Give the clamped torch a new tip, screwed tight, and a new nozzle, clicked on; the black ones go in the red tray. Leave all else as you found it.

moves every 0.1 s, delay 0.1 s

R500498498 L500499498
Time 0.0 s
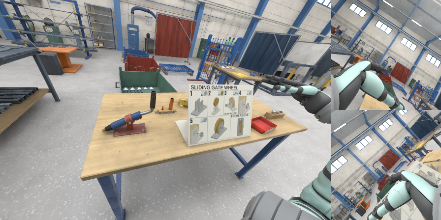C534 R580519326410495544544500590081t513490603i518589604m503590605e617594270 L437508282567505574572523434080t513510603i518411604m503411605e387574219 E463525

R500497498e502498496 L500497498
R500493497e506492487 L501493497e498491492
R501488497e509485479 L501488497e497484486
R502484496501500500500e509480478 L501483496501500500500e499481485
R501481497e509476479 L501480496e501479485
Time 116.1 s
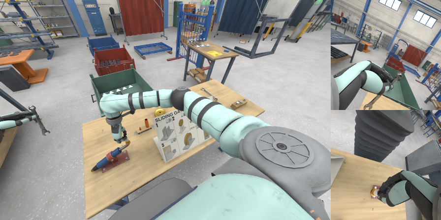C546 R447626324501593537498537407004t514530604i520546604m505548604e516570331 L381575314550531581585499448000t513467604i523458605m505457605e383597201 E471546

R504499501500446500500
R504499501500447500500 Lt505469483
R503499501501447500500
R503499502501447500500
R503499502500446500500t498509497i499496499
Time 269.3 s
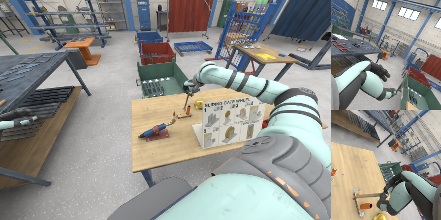C546 R533601379511599506441502581005t516526591i515548593m505538553e604559315 L381575314550531581585500448028t513481604i520440605m505441605e381594199 E471546

R484492498501516500500t500506497i501494497 L502499498
R484491495501517500500t500505498i501495498 L512500504501501500500
R483492494501517500500t500506497i501494497 L524502510502502500500
R483492495500517500500t500507497i501493496 L534504516503503500500
R484492496500517500500t500508496 L542506520504504499500
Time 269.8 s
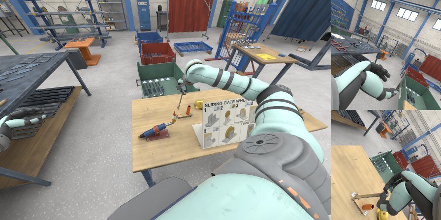C546 R524597378513599504469501595005t516526590i516548593m505538553e595562324 L388576317552529580584501446028t513481604i520440605m505441605e383597202 E471546

R484492496500517500500t500509496i501492495 L545505521504504499500
R484492495500517500500t501510495i502491494 L545505520504504500500
R484491495500517500500i502490494 L545506520504504500500
R484491495500517500500 L545505520504504500500
R483492494500518500500 L545505520504504500500
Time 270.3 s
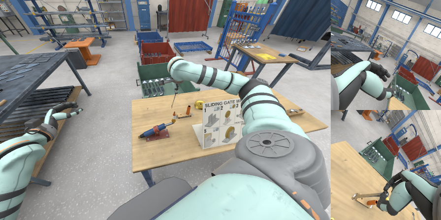C546 R514594376514599499502501600005t516526590i515548593m505538553e581561332 L413580329558523578580504440028t513481604i520440605m505441605e395609217 E471546

R483492495501518500500 L545506520504504499500
R484491495501517500500 L545506520503504499500
R484491495500517501500e474477509 L544506520503504500500e527506521
R483491495500517501500e473471508 L544506520504504500500e526503520
R483491495500517500500e471469506 L545505520504504499500e519499520
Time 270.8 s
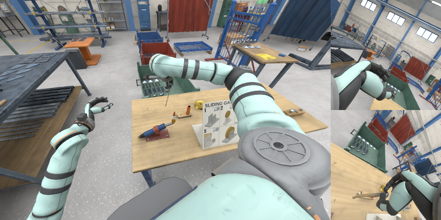C546 R505590373512599495535501594005t516526590i515548593m505538553e566553338 L438584341563518575575508435028t513481604i520440605m505441605e412617230 E471546

R483492494500517500500e470471504 L544505520504504499500e512495522
R483491494500517500500e471472501 L543506520504504500500e516496522
R484491495500517500500e470473499 L544506520504504500500
R485492495500516501500e471474497 L544505520504504500500
R488493495500513501500e475475495 L543505519503504500500
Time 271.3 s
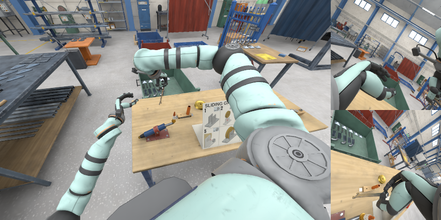C546 R496587371510599491563500577005t516526590i515548593m505538553e550536339 L464588354569511571570513430028t513481604i520440605m505441605e425616241 E471546

R492494496500509500500e480480495 L541505518503504499500e525493519
R496495497e488489497 L533504515503503499500e516491517
R498497499500501500500t499507497i501493496 L523502510502502500500e510492513
Rt499505498i501495498 L511501505e505495507
hold
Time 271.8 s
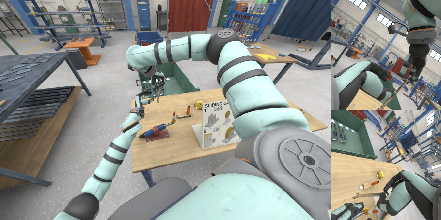C546 R492586371509599490572501569005t516526591i515548593m505538553e541527337 L482591362573507568566516427028t513481604i520440605m505441605e437613250 E471546

Ri501495497 L499499498
R499498497
hold
hold
L498498498
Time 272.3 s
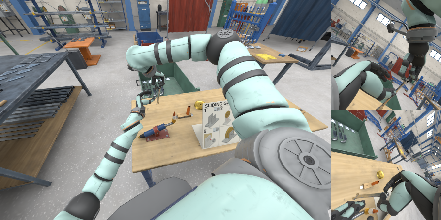C546 R492586370509599490572501570005t515526591i515548593m505538553e542527337 L482591363573508568566516427028t513481604i520440605m505441605e438613251 E471546

L497498498
R499497498 L497498498
hold
hold
hold
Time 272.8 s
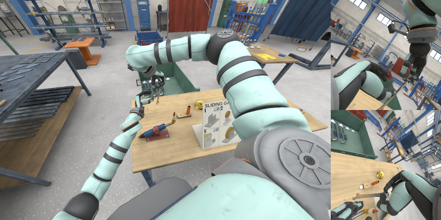C546 R492585370509599490572501570005t515526591i515548593m505538553e542527337 L481591362573508568566516427028t513481604i520440605m505441605e437613251 E471546

Le495498502
Le485494506
Le477489509
Le475486511
Le475483512
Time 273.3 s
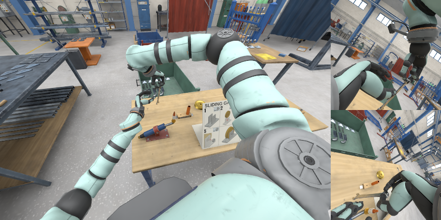C546 R492585370509599490572501570005t515526591i515548593m505538553e541527337 L481591362573508568566516427028t513481604i520440605m505441605e431610253 E471546

L502499499e482484512
R500498498 L507500502501498499500e500492509
L512501505502496498500e519501505
L516501508503495497500e527502506
L516501510502496498500e523496509
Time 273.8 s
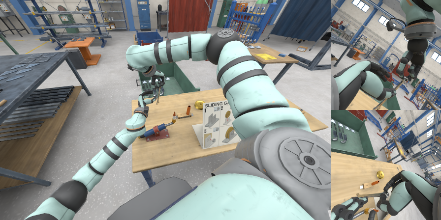C546 R492585370509599490572501570005t515526591i515548593m505538553e542527337 L485591365571504571569516430028t513481604i520440605m505441605e428605258 E471546

L513500509e514491511
L508499507e508491510
L503499503e504495506
Le501499502
hold
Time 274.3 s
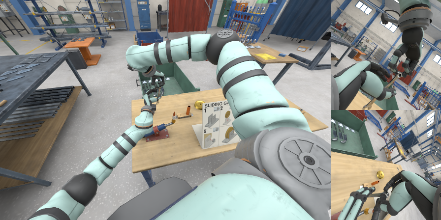C546 R492585370509599490572501570005t515526591i515548593m505538553e541527337 L490592369569503573571516432028t513481604i520440605m505441605e435603262 E471546

hold
hold
Lt500498500i500501500m500501500
Lt500495500i500504500m500505500
Lt500495500
L499498498t500495500i500504500m500505500
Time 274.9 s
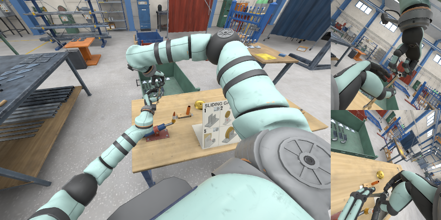C546 R492585370509599490572501570005t515526591i515548593m505538553e541527337 L490592369569503573571516432024t513479604i520441605m505442605e435603262 E471546

Lt500496500i500504500m500505500
Lt500496500i500504500m500505500
Lt500496500i500504500m500505500
Lt500496500i500504500m500505500
Lt500496500i500504500m500505500
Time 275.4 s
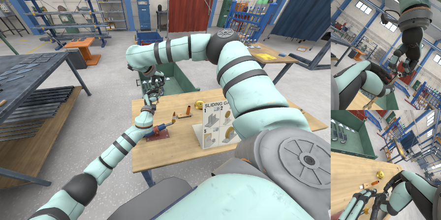C546 R492585370509599490572501570005t515526591i515548593m505538553e541527337 L490592369569503573571516432011t513472604i520448605m505450605e435603262 E471546

Lt500496500i500504500m500505500
Lt500496500i499504500m500505500
Li499505500m500501500
Lt500500499i500505500
Lt500500499i500505500
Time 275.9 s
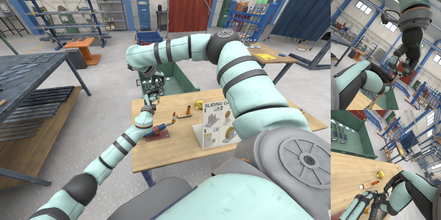C546 R492585370509599490572501570005t515526591i515548592m505538553e541527337 L490592369569503573571516432001t513469605i520454605m505455606e435603262 E471546

Lt501488496i499504498m499507497
Lt503475489i497509495m499513493
Lt505465481i496514492m499517490
hold
Lt504468482
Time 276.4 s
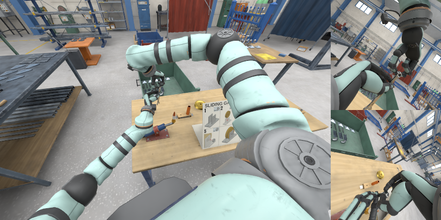C546 R492585370509599490572501570005t515526591i515548592m505538553e541527337 L490592369569503573571516432000t513467604i519456605m504457605e435603262 E471546

hold
Li497515492m499517489
Ri501496498m500499501
Rt500502499i500498499m500500501
R500497498t500499500i500501500m500501500e498497499
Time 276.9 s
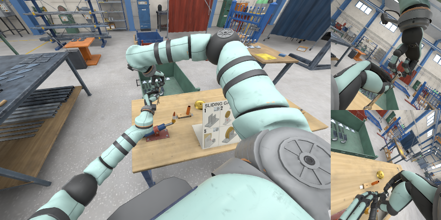C546 R492585370509599490572501570005t515526591i515548592m505538553e541527337 L490592369569503573571516432000t513466604i519456605m505456605e435603262 E471546

Rm500501499e497494498
R499497498t500498500i500502500
R499496498t500497500i500503500
R500496499t499495500i499505500m500499501e497494498
R500495499t499493500i499510499m500498505e497492497
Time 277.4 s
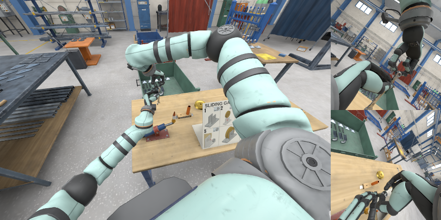C546 R492584370509599490572501570009t516523591i515551592m505539552e541525336 L490592369569503573571516432000t513466604i519456605m505456605e435603262 E471546

R499493499t499496500m500498506e497493497
R499490499t499499500m500499506e497493497
R498486499m500500505e497491496
R498486499e496491496
R499487499m500500502e497491496
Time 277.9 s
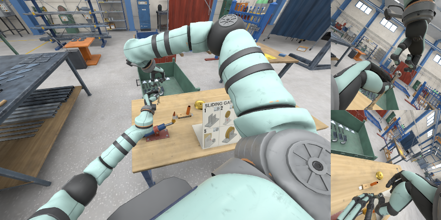C546 R492580371509599490572501570017t514518591i514560592m505536561e540519334 L490592369569503573571516432000t513466604i519456605m505456605e435603262 E471546

R499490499
R499494499m500500501
hold
hold
R500498498
L496498497501499500500 B500499498
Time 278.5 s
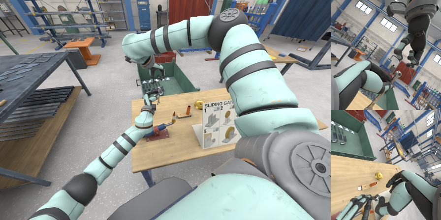C546 R492577371509599490572501570017t514519591i514560592m505536562e539516333 L490592369569503573571516432000t513466604i519456605m505456605e435603262 E471546

L492498496 B500498495
L488498495500498500500 B500496491
L483498494500497500500 B501494488
L480498493500497500500e485503494 B501492485
L477499493500497500500e483503493 B500491482
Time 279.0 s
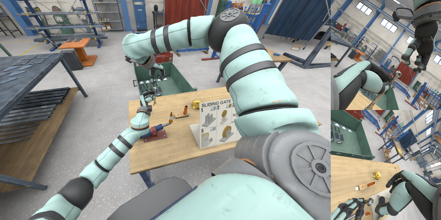C546 R492577371509599490572501570017t514519591i514560592m505536562e538516333 L484592367566502575574517435000t513466604i519456605m505456605e432605259 E471546

L475498492500496500500e484504490 B500491480
L474497489500496500500e484505489 B501491479
L473498488501496500500e485505488 B501490480
L474498489501496499500e486504489 B500491481
L477498491500496499500 B500492482
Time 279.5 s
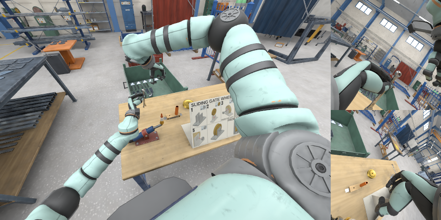C546 R492577371509599490572501570017t514519591i514560592m505536562e538516333 L469592363560502580578517440000t513466604i519456605m505456605e423607253 E471546

L480498491500497500500 B501493484
L484498492501498500500 B501494488
L488499494501498500500 B500495492
L493498496 B500497495
L496498496
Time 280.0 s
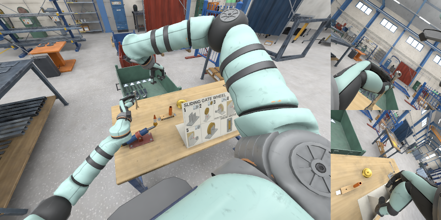C546 R492577371509599490572501570017t514519591i514560592m505536562e539516333 L460592359556502583581517444000t513466604i519456605m505456605e418609248 E471546

L494498495500499500500 B500499497
L490498494500498500500 B501497493
L487498492500498500500e491500494 B501495489
L484499491500497500500e488500491 B501494486
L482499489500496500500e488502488 B502492483
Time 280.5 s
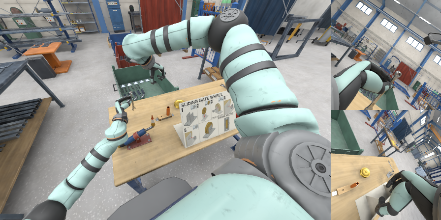C546 R492577371509599490572501570017t514519591i514560592m505536562e539516334 L455592357554502584583516447000t513466604i519456605m505456605e416610246 E471546

L479498487500496500500 B502491481
L477499486500496500500 B502491480
L477498485500496500500t504470483i497514493m498518488 B502491479
L477498484501496500500e488501485 B502491480
L479498485501497500500 B502491481
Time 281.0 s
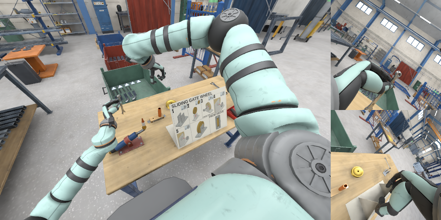C546 R492577371509599490572501570017t514519591i514560592m505536562e538516333 L442592350547503588587516453000t513466604i520456605m505457605e409611237 E471546

L481498486500497500500 B502492483
L485499489500497500500 B502494486
L489499491500498500500 B501495490
L492498494 B500497494
L496498495501499500500 B500499497
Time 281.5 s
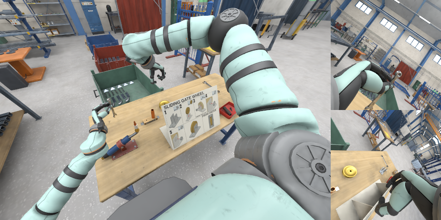C546 R492577371509599490572501570017t514519591i514560592m505536562e539516333 L433592344543503590589516457000t513466604i521456605m505457605e404612230 E471546

L496498494 B501499497
L493498493500499500500 B501498495
L490499492500498500500e494499494 B502496491
L488499490500497500500e493499490 B502494488
L487499487500497500500e494500486 B503493485
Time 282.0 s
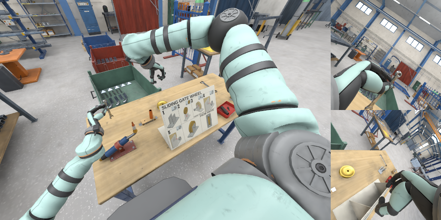C546 R492577371509599490572500570017t514519591i514560592m505536562e539516334 L429592341541502591590516460000t513466604i521456605m505457605e404612227 E471546

L485498484500496500500e494500484 B503492482
L482498482500496500500e493500482 B503492480
L481498481500496500500e493500481 B503491479
L480498480500496500500e494499481 B504491480
R500498499 L482499481501496500500e495499481 B503492481
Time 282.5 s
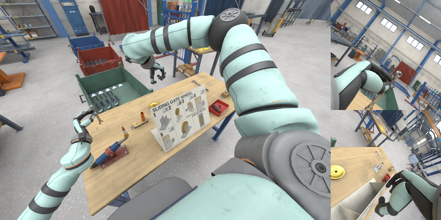C546 R492577371509599490572501570017t514519591i514560592m505536562e538516333 L418592332534503594593516466000t513466604i521456605m505457605e399612217 E471546

L484499483501496500500 B503492482
L486498484500497500500 B503493484
L489498487500498500500 B502495487
L492498491500498500500 B501496490
L496499493 B501497494
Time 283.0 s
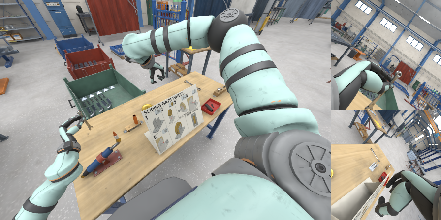C546 R492577371509599490572501570017t514519591i514560592m505536562e538516333 L410592324529503596594516471000t513466604i521456605m505457605e397611207 E471546

L497499495501499500500
L495498494501499500500 B501499498
L493498491500498500500e496497493 B502498494
L492499488500498500500 B503496490
L490499486500497500500 B503494486
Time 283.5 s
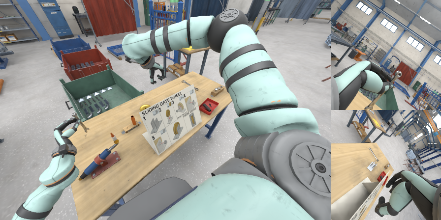C546 R492577372509599490572500570017t514519591i514560592m505536562e539517334 L407592320526502597595516474000t513466604i521456605m505457605e397611205 E471546

L489498483500496500500 B504493483
L489498480500496501500 B504493481
L486498478500496501500e497494479 B505492480
L485498477500496500500e496493478 B505491480
L485499477500496500500e499495479 B505492480
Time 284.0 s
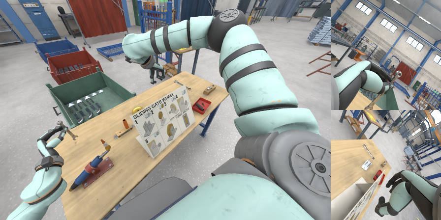C546 R492577371509599490572501570017t514519591i514560592m505536562e538517333 L399592310519503598597517481000t513466604i521456605m505457605e395609193 E471546

L487499479500496500500e502497479 B504493481
L489499481501496500500 B504493483
L491498483501497500500 B504494486
L494498486500498500500 B503495489
L496499491 B501497492
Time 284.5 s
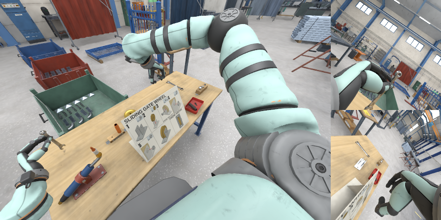C546 R492577371509599490572501570017t514519591i514560592m505536562e538516333 L392592299513502599598516487000t513466604i521456605m505457605e396607182 E471546

L498499495500499500500
hold
hold
Li495515492
hold
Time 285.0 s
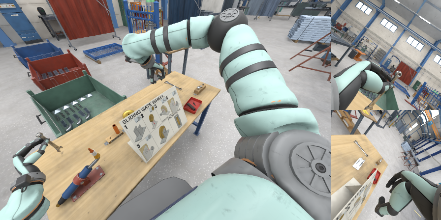C546 R492577372509599490572501570017t514519591i514560592m505536562e539516334 L391592298512503599598516488000t513466604i521456605m505457605e397606181 E471546

hold
L502498500
hold
hold
hold
E512500
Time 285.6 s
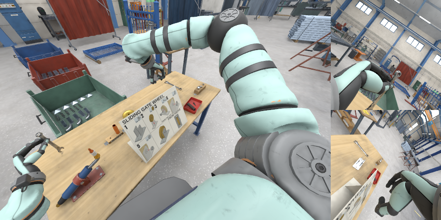C546 R492577371509599490572501570017t514519591i514560592m505536562e539516334 L391592298512503599598516488000t513466604i519456605m505457605e397606181 E471546

E538500
E570500
E594500
E599500
E585500
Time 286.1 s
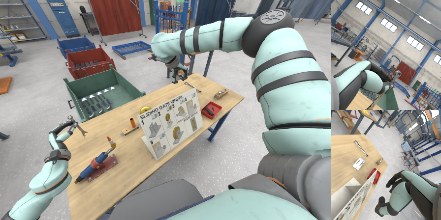C546 R527577369506599488587501550017t514519591i514560592m505536562e563516321 L411592322536503593592516464000t513466604i519456605m505457605e388606207 E486546

E554500
hold
hold
hold
hold
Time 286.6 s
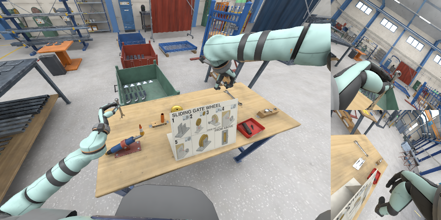C546 R567577355502599486598501522017t514519591i514560592m505536562e588516298 L443592344562503579577516439000t513466604i519456605m505457605e387606241 E503546

hold
hold
R501500498504498502500 L502499501496502498500e501500503
R502501498508496504500 L503500505491503495500e501500506
R503503498511493506500 L505500507487505493500e499498511
R503504498514491508500 L507500509484507492500e497495516
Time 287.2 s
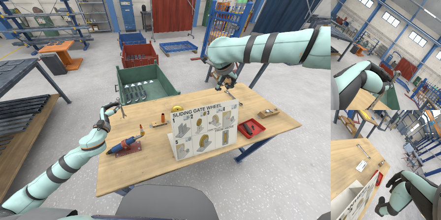C546 R567578355499600495596502526017t514519591i514560592m505536562e592517296 L444593346565506576576506435000t513466604i519456605m505457605e387607243 E503546

R504506498516490510500 L507501512481508490500e495491521
R504506498518489511500 L508501514479508488500e494487525
R504506498520489512500 L508502514478509488500e495486527
R504507498520489512500 L508503514477509488500e497487527
R504507498520488511500 L508502513477509488500e497484528
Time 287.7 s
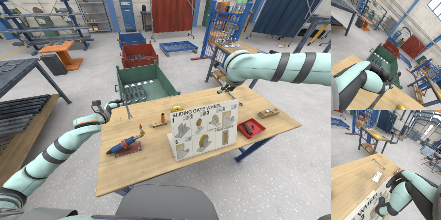C546 R568581356477594526588508547017t514519591i514560591m505536562e610524285 L448595354578517560561465429000t513466604i519456605m505457605e385601254 E503546

R503506498520488511500 L508502513478510488500e494477529
R503507498519489511500 L508503514478510488500e493473530
R504507499518489511500 L507503514477509488500e497475529
R503506499516490510500 L506502513478508489500
R502505499514492508500 L506502511481507490500
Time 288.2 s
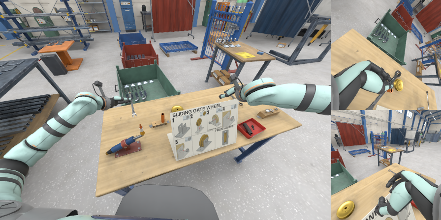C546 R569585356452573548574504567017t514519591i514560592m505536562e624535271 L453597362591518536537426445000t513466604i519456605m505457605e383590270 E503546

R502504499510495506500 L506505507485506492500
R501502499507497504500 L505509503489505494500t502470483i497515492
R500500499504498502500 L505518497493503496500
L505525492497501498500
L505525491
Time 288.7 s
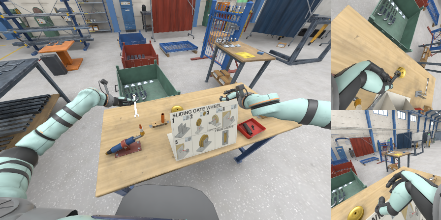C546 R569587356442562553568500573017t514519591i514560592m505536562e628540265 L456604363596514524523411460000t513466604i518455605m505457605e386588277 E503546

L504520492
L502511495
L501503497
L500500498
hold
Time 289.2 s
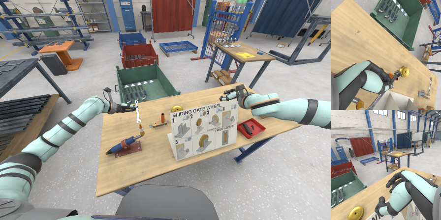C546 R569587356442562554568500573017t514519591i514560591m505536562e628540265 L457612361596513524522411460000t513466604i518455605m505457605e387593274 E503546

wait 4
L501498499
Lt502471484m498518487
hold
hold
L502501492500499501500
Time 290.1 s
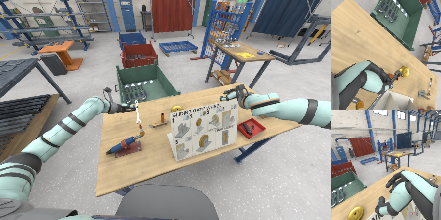C546 R569587356442562554568500573017t514519591i514560592m505536562e628540265 L458612361596513524522411460000t513466604i518455605m505457605e387593274 E503546

L504502487500498502500
L504501488
L503499491
L503499493
L503499493
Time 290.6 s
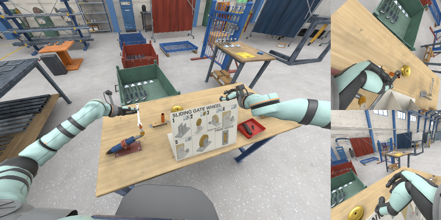C546 R569587356442562554568500573017t514519591i514560592m505536562e628540265 L459613357595515526525411461000t513466604i518455605m505457605e386593272 E503546

L503499493
L502498494
L502498496
L501499496
hold
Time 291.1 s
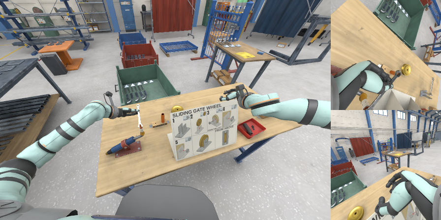C546 R569587356442562553568500573017t514519591i514560591m505536562e628540264 L461613354595515526525411461000t513466604i518456605m505457605e385593270 E503546

hold
hold
L502499497500501500500
L504500498500504500500t500471484
L505500498500507500500
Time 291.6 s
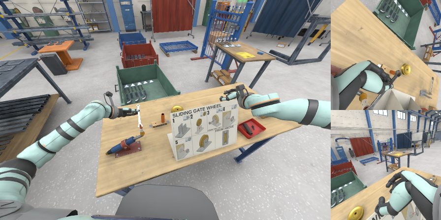C546 R569587356442562554568500573017t514519591i514560592m505536562e628540264 L461613354596515525524412460000t514466604i518456605m505457605e385593270 E503546

L506499498500507500500
L506499498500507500500
L506499498500507500500
L507499498500507500500
L507499498500507500500
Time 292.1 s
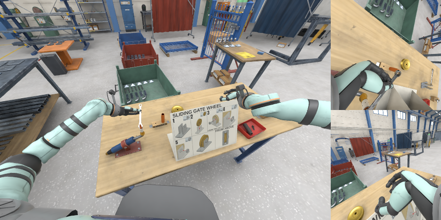C546 R569587356442562554568500573017t514519591i514560592m505536562e628540264 L464613355598515513519412457000t513466604i518456605m505457605e387593273 E503546

L507499498500508500500
L507499498500508500500
L507499497500507501500
L507499497500507500500
L507499497500507500500t499471484i498514493
